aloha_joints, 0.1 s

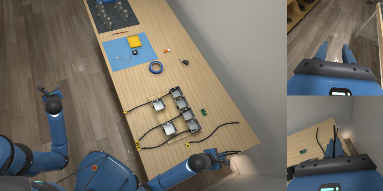R joints 26 16 117 -19 -77 -160, 564 -528 187, 58 -63 -52, -76 -65 -6, 7. L joints 29 -5 141 -29 -87 -156, 377 506 162, 35 74 -57, 91 -42 0, 48. Torso joints 586. Base. Camera 278 -146 1048, 38 17 -91, 51 -86 6
[0.513, -0.085, 2.463, -0.500, -1.521, -2.724, 0.51, 0.450, 0.285, 2.040, -0.333, -1.341, -2.793, 0.07, 0.586, 0.000, 0.000, 0.000]

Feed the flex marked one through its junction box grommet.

[0.513, -0.085, 2.463, -0.499, -1.521, -2.724, 0.51, 0.406, 0.263, 2.199, -0.377, -1.439, -2.754, 0.00, 0.586, 0.000, 0.000, -0.001]
